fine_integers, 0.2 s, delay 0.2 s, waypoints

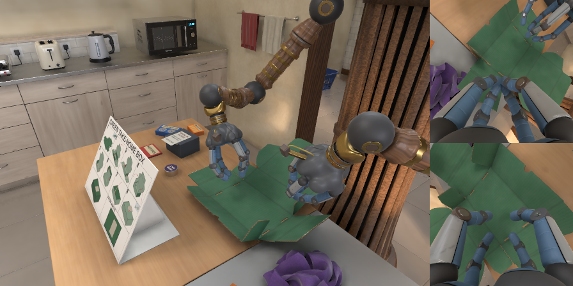R 616 -93 902, -2 49 -87, 8 -87 -49, 60, tips 0 -40 179, 39 0 179, 0 40 179, -40 0 179. L 595 161 987, 3 -51 -86, 6 -86 51, 3, tips 0 10 180, 11 -1 180, 1 -13 180, -11 -2 180. Base. Camera 1096 554 1487, -46 -74 -50, -85 53 -1
61630,-9330,90212,-26228,-1087,12,5970,0,-3973,17928,3943,19,17862,16,3957,17893,-3980,-20,17884,59489,16080,98724,25997,842,171,294,0,977,17981,1141,-121,18027,66,-1277,18034,-1062,-174,18037,0,0,0

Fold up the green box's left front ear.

70360,-19526,89257,-25052,-2072,-2849,5881,0,-3983,17927,3957,26,17857,15,4015,17824,-4025,41,17875,60008,5713,89420,26190,143,7,0,0,565,17673,431,-113,17646,161,-575,17634,-460,-297,17626,-13,3,8
